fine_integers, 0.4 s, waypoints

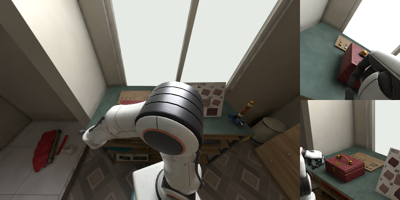R 485 241 65, 22 -5 -97, 86 -45 22, 0, tips 25 53 154, 27 79 157, 9 64 89, -14 61 79, -31 59 72. Base. Camera 20 132 708, 70 -22 -67, -30 -95 0
48519,24124,6485,25378,15453,2408,0,2454,5263,15432,2657,7949,15713,876,6373,8923,-1413,6052,7923,-3108,5922,7195,0,0,0

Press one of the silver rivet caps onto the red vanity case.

50669,23031,10222,22273,16501,-1421,0,2513,5689,15217,2728,7464,15471,877,6312,8897,-1429,6118,7885,-3047,5917,7190,-4,4,0
